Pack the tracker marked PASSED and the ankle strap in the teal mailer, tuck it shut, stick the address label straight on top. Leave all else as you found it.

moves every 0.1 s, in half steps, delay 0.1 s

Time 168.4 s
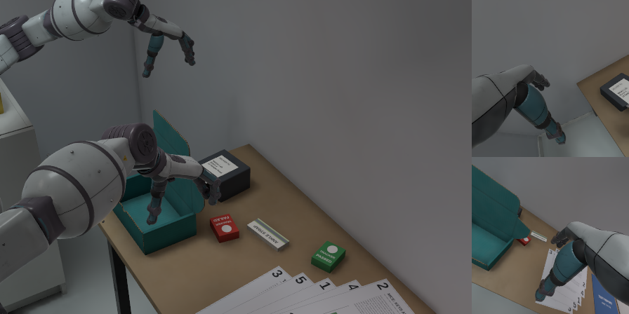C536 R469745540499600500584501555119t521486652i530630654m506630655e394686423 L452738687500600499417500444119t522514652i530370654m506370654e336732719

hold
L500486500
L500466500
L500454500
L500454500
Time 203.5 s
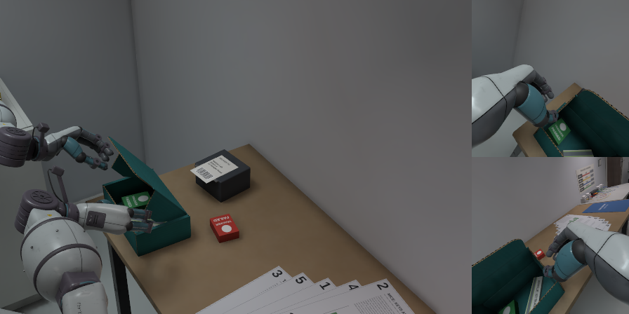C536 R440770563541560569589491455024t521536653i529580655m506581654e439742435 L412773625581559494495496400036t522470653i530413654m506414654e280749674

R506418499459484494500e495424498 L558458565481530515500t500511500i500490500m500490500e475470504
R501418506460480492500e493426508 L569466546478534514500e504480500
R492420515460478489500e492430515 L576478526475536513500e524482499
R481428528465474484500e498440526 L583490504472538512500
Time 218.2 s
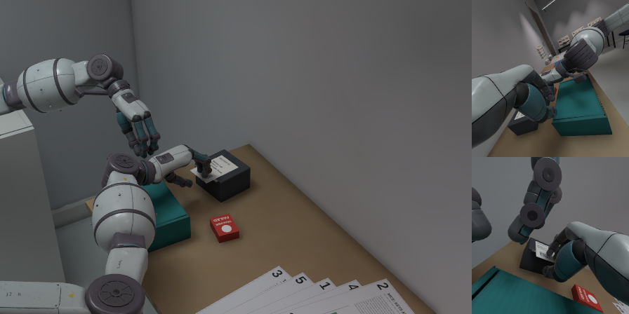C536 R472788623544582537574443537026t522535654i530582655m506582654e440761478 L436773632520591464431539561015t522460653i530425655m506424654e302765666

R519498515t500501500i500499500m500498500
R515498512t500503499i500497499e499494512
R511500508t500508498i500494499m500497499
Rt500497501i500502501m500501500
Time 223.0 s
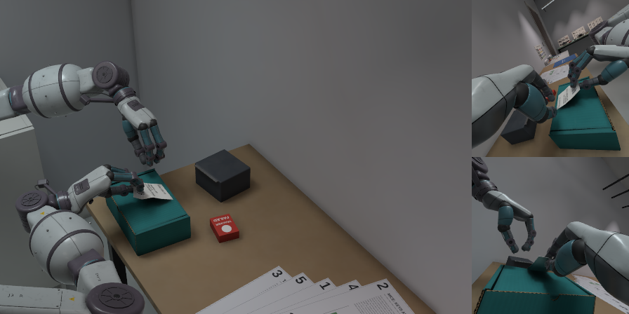C536 R433778596574551543557418498000t522551652i530566654m506573653e439768477 L443775620520591464431539561015t522460653i530425655m506424654e309767664

R494522497495500507500 L538514433500498500500
R494520497496500509500 L534520440e532506483
R496516497497498508500 L529526451e525506487
R497508499498498505500 L518530466
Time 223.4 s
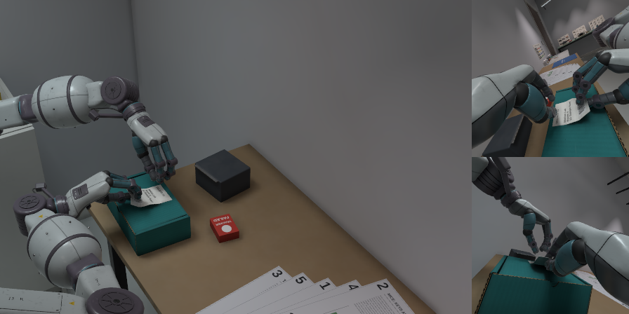C536 R431783595572556542561421500000t522551652i530566654m506573653e439770477 L449778609520591464431539561015t522460653i530425655m506424654e315768661

L510532484
L503530494
L501524497
R500500500 L499514498
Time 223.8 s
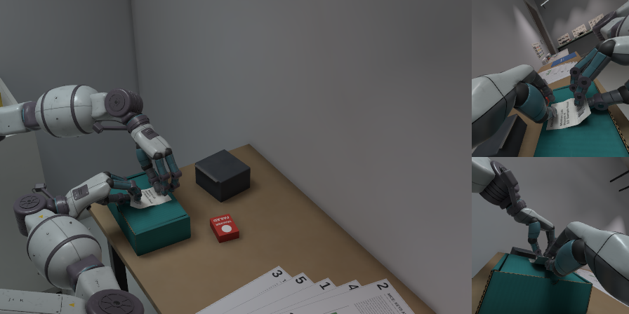C536 R431783595570557542563422501000t522551652i530566654m506573653e439770476 L451785605520591464431539561014t522459653i530425655m506424654e317771659

hold
hold
R505498497495498507500t501507498i499494498m500499500e502488495 L500516500t500502501
R509494495489496514500t500502499i500498499m500499500 L500522500
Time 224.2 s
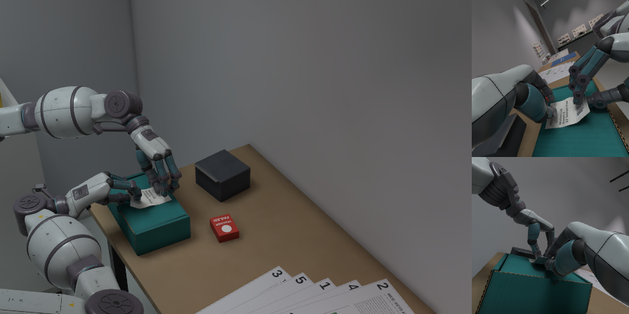C536 R431783595569559542564423502000t522551652i530566654m506573653e439770476 L451786605520591465431539561011t522456652i530425655m506424654e317772659

R512492496486496521500t500499500i500501500m500501500 L502522499
R512496501483496524500e505482488 Lt498507502
R511498503482496527500t500499500i500501500m500502500e505480493 L504518498t498509502
R509500504481496528500t500499500i500501500m500502500e504482495 Lt498510503
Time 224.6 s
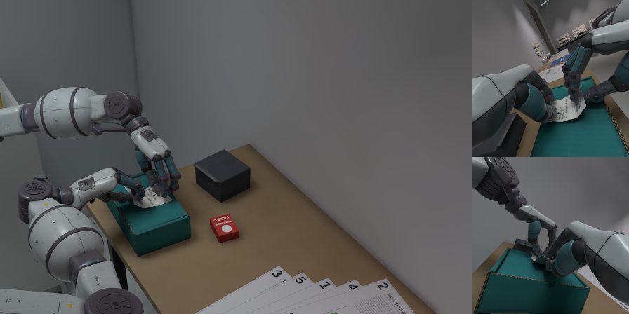C536 R432783595559572537574434511000t522550652i530567654m506574653e440767473 L451786606520591465431539561008t523453652i530425655m506424654e317772659

R508502503481496528500t500497500i500503500m500503500e504484498 Lt497511503
R505500502481496528500m500501500 Lt497513503
R504502503481496528500t500497500 Lt497514503
R504502503482498525500m500498500 Lt497515503
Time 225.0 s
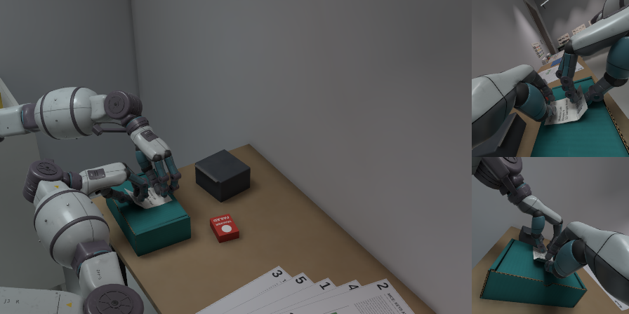C536 R432783594542587527585452522005t522547652i530570654m506576653e440763473 L451786605520591465431539561009t523454652i530425655m506424654e317772659

R501502502482498525500m500497500e501484511 Lt496515503
R498500501482498523500 Lt496516503
R493496499489498513500 Lt496517503
R487498496t499500500i500499500m500497499 Lt496517503
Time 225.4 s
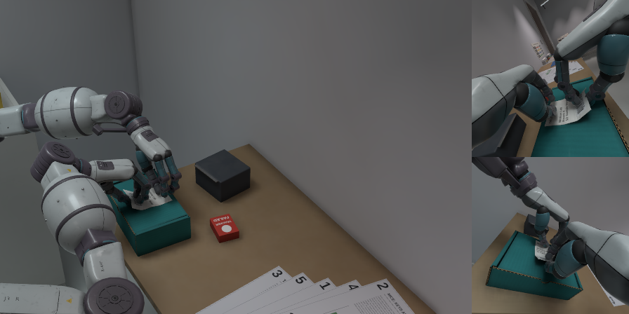C536 R432784594526595516591470528006t522546652i530571654m505575654e441761475 L451786605520591464431539561010t523455652i530425655m506424654e317772659

R483492493499498498500m500496499 Lt495518503
R485492492m500495498 Lt494518503
R491494496i500497499
R495498498t499500499m501495498 Lt493517502
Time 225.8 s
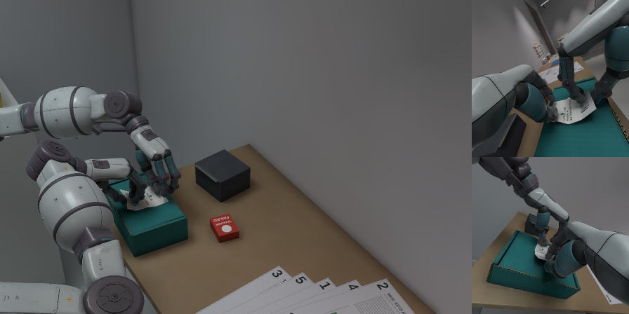C536 R429782593527595515591470529006t523547652i530572654m505575654e441760476 L451785605520591465431539561013t524458653i530425655m506424654e317772659

Rt499501499
Rm501494498 Lt492517502
Rt498501500i500496499
R499502503496500509500i500496498m501493497 Lt491517502
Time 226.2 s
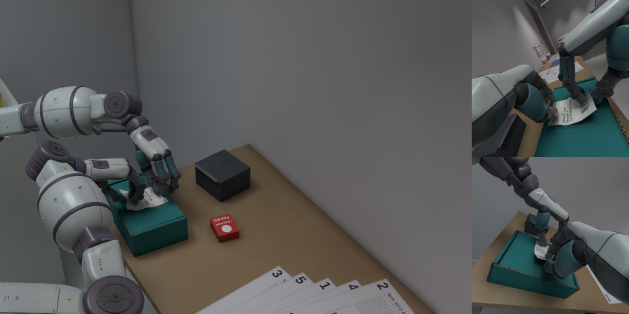C536 R429782592527595515591470529006t523547652i530571654m506575654e441760476 L451785605520591465431539561014t523459653i530425655m506424654e317772659

R502504504490502516500i500496498
R505506504487502523500i500496498e500494513
R507510505485500528500t498502499m500492496 Lt491517502
R508512507485500528500e503480510
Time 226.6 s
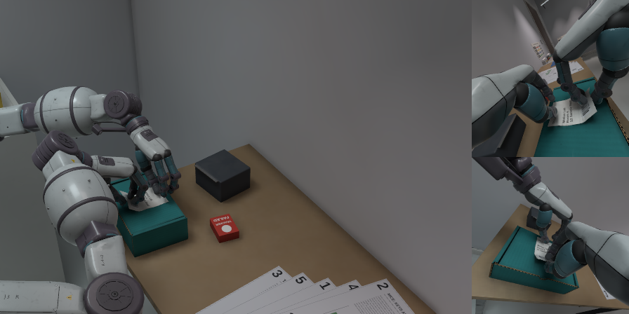C536 R429783593515599507594484529006t522545652i530569653m506575654e441760478 L451785605520591465431539561014t523459653i530425655m506424654e317772659

R507514505487500527500t498504499m500491496e504466507 Lt490517502
R507518505488500524500t499506498i499499500e504468503 L504522503
R505520504490500519500t500508498m501490497e502478504 L505522504
R504522503493500513500t500510497i499500501m501490497e503482501
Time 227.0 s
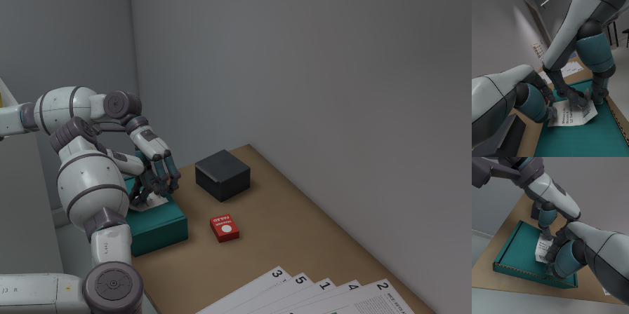C536 R430784593497600497595504531010t520541653i530568653m505575653e441752480 L451785605520591465431539561015t522460653i530425655m506424654e317772659

R501524502496502509500t501512496i500500501m501490497e503488496
R500524500497502508500t501513496e501496497 Lt490516502
Rt501514495i500501500m501489497
R498524501t501515495
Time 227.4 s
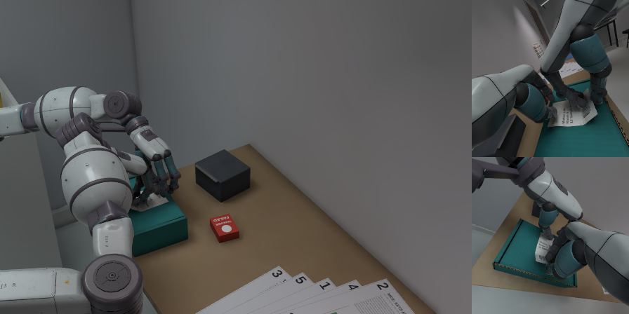C536 R430783593494600496595507530010t521541653i530568653m506574653e442749479 L451785605520591464431539561015t522460653i530425655m506424654e317772659

Rt501516495i500501501 L505522506
Rt499493500i500499500m500499500
Rt499490501
Rt500489501i500500499
Rt500487501i500501500m500501501 Lt490515501
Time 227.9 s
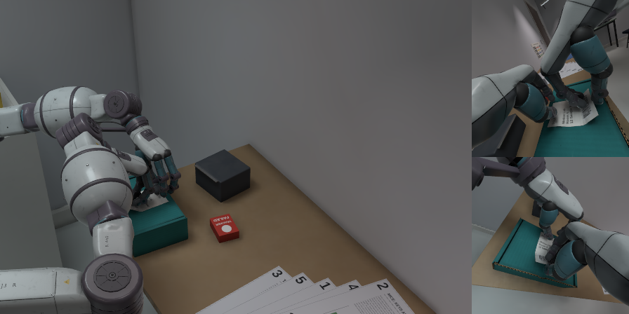C536 R431784593494600496595507530013t521538653i530568653m506574652e442749479 L451785605520591464430539560015t522460654i530425655m506424654e317772659

Rt500488500
Rt498490500 L503522505
Rt498492499
Lt491515502
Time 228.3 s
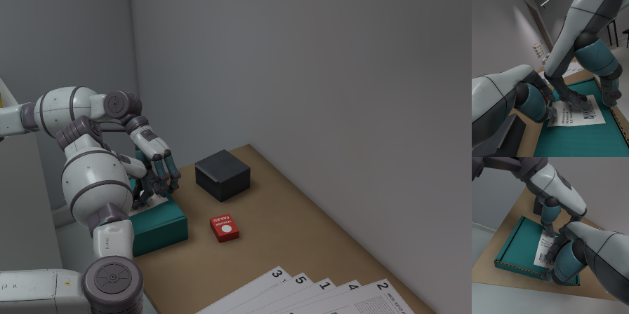C536 R429786593492600496595509530028t520523654i530569653m506574653e442750479 L451785605520591464431539560014t521459653i530425655m506424654e317772659

Rt499498500
Rt499500500
hold
Lt492515501
hold
Rt500501500
hold
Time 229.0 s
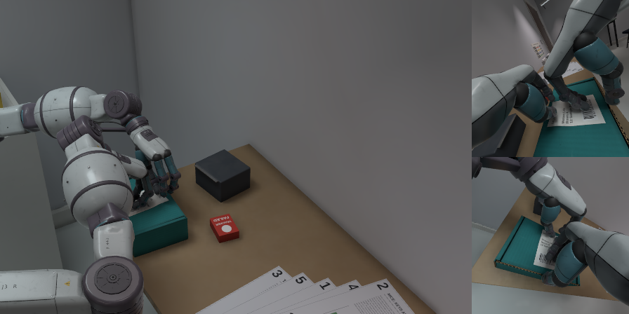C536 R430786593492600496595509530032t518519654i530568653m506574653e442750479 L451785605520591464431539560014t521459653i530425655m506424654e317772659

R503494501t503511500i500521502m500512502
R501474497t503507500i500524502m500515502e502476499
R497462490502500495500t503502500i500524501m500516502e504450487
R494466476507500487500t501493500i500513500m500513500e504450469
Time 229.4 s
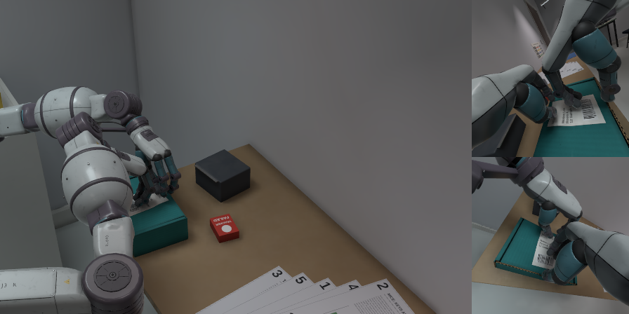C536 R429782592493600496595508530041t520526654i530588655m506586655e442748479 L451785605520591464431539560014t521459653i530425655m506424654e317772659

R492474459510500481500t501492500i500507500m500510500e505470453 L504510503
R492478446512500476500e504482442 L504492503t492514502
R495478437514500475500 L505484504
R500472435516500474500 L508488503500502500500
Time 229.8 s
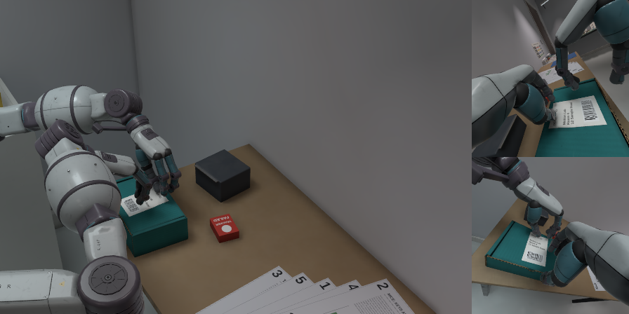C536 R428776583509600504595491530059t522519654i530598655m506598655e443741470 L451784605520591465430539561023t516468654i530425655m506424654e317771659

R511474429512500476500 L506504499500504500500t504495500
R528472424510500479500e492490407 L504520498t507489499
R545472422508500485500e487488392 L501526502t507488499
R556470421506500486500e481494388 Lt505492499
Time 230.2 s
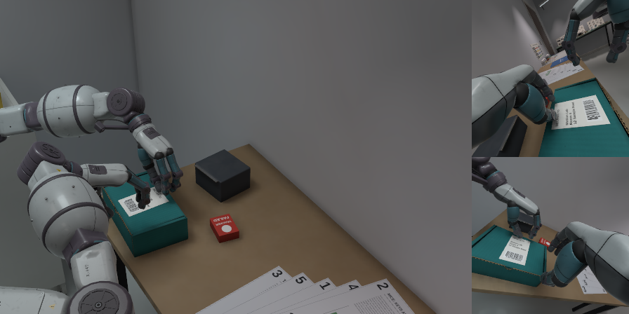C536 R434769566527595515591470528060t522518654i530598655m506598655e441738446 L452785605520591464432539562015t520460653i530425655m506424654e319772658

R562468420506500486500e473494383 L502506499t503497499
R563468422507500487500e468502381 L503488496t502500500
R555470429508500489500e466512398 L479480486e481488512
R540478443506500490500 L438488467t499502500e446496526
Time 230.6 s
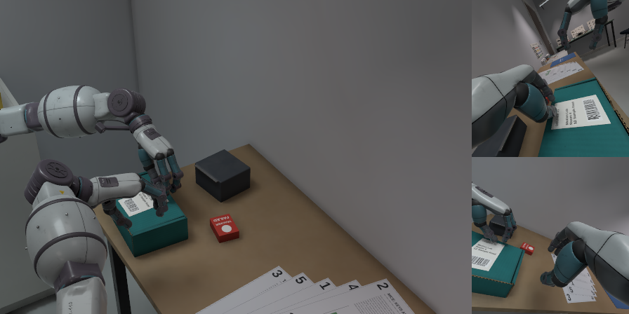C536 R446763551535592519588461527060t522518654i530598655m506598655e437738427 L452784605519591464432539562012t523457653i530425655m505424654e319771658

R525484465503500492500 L429506467t499502500e439508525
R511492486 L460524483e463518510
L492528497e489514501
L504518500
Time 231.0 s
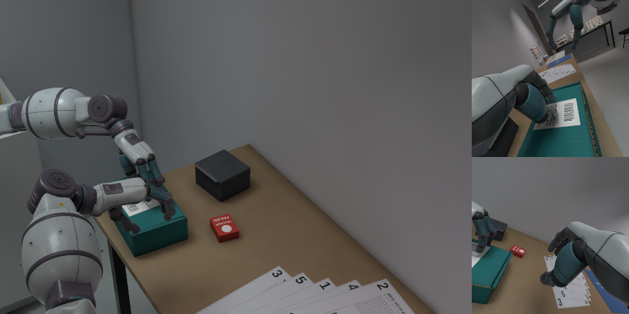C536 R450759545539590521586457526060t522518654i530598655m506598655e432739415 L441785599520591465432539562014t522459653i530425655m505424654e309772662

L503502501
L502486499500500500500t498503501
L480480488
L441488468
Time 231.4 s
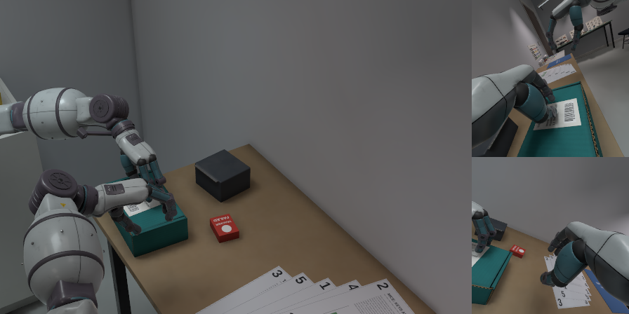C536 R451760545539590520587457526060t522518654i530598655m506598655e432739415 L441784599520591464431539562014t522459653i530425655m505424654e310772662

R498500501 L432508465e444502518
L461522482e466506509
L492526497e489510501
L503518501
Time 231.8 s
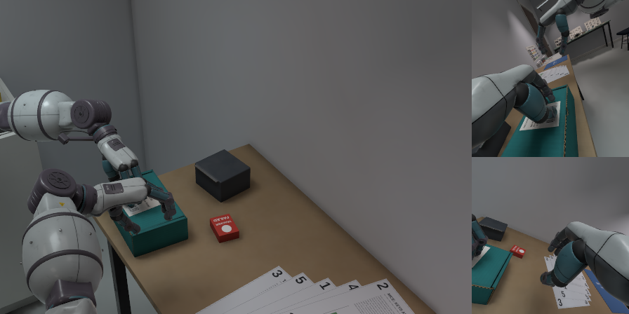C536 R450759545539590520586457526060t522518654i530598655m506598655e432739415 L431786594520591465432539562014t521459653i530425655m505424654e301772665

L504504500
L504488498
L502480499
hold
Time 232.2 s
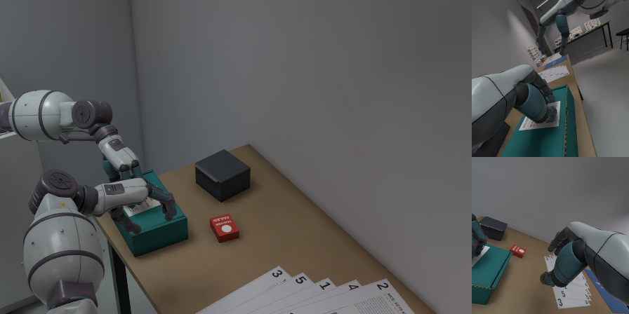C536 R451760545539590520587457526060t522518654i530598655m506598655e432739415 L431785594520591464431539562014t521459653i530425655m505424654e301772665

hold
L501500502
hold
L497488506t500504500i500496500m500496500
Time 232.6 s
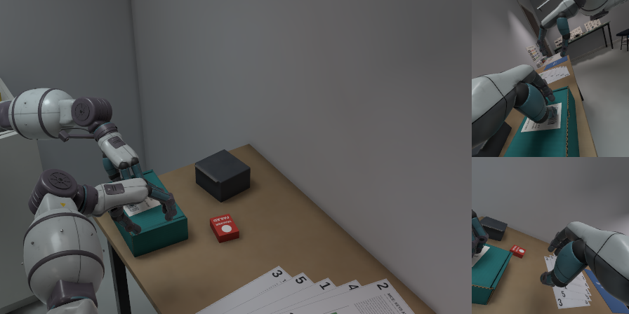C536 R451760545539590520586457526060t522518654i530598655m506598655e432739415 L431783594520591464432539562015t521460653i530425655m505424654e301772665

L489466517t500507500i500493500m500493500
L476448537t500510500i500490500m500490500
L462440562t500511500i500489500m500489500e460470518
L450440582t500511500i500489500m500489500e446468521
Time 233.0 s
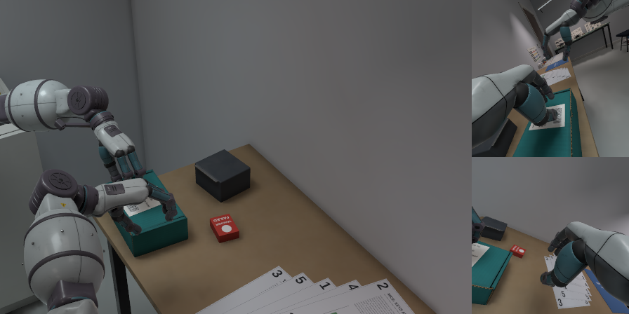C536 R451760545539590520587457526060t522518654i530598655m506598655e432739415 L427774602520591464432539562035t521469653i530415655m505414654e297767668

L443444590t500511500i500489500m500489500e440472520
L443450590t500510500i500491500m500491500e443476516
L448452587e448480513
L455460575e458480510
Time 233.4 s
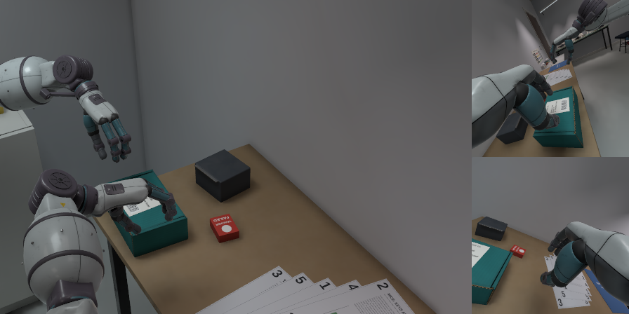C536 R451760545539590520586457526060t522518654i530598655m506598655e432739415 L414762621521591464432539561059t521481653i530403655m505402654e284762671

L466470556e474484507
L479480533e484488504
L492492515
hold
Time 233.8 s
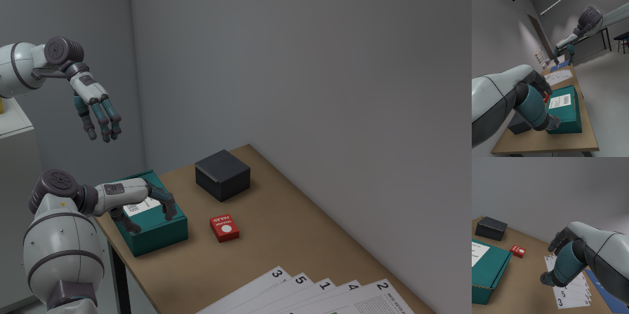C536 R451760545539590520586457526060t522518654i530598655m506598655e432739415 L409758629520591464432539561060t521483653i530402655m505402654e280760672

hold
L500500500
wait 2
L499498498
hold
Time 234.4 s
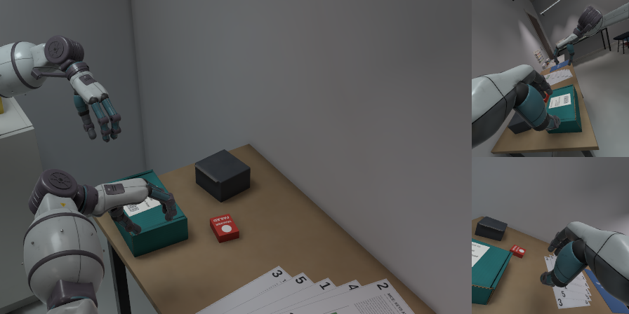C536 R451760545539590520587457526060t522518654i530598655m506598655e432739415 L409758629520591464432539562060t521483653i530402655m505402654e280759672

hold
hold
hold
hold
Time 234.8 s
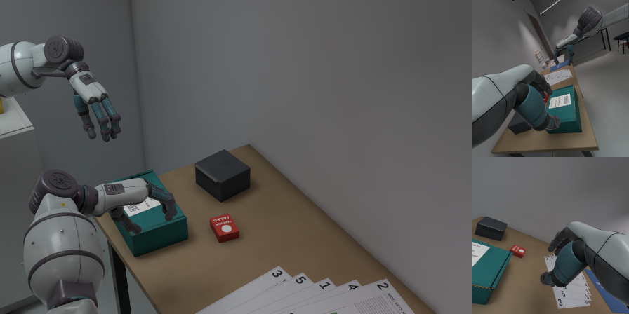C536 R451760545539590520587457526060t522518654i530598655m506598655e432739415 L409757629520591464432539562060t521482653i530402655m505402654e280759672

hold
hold
hold
hold
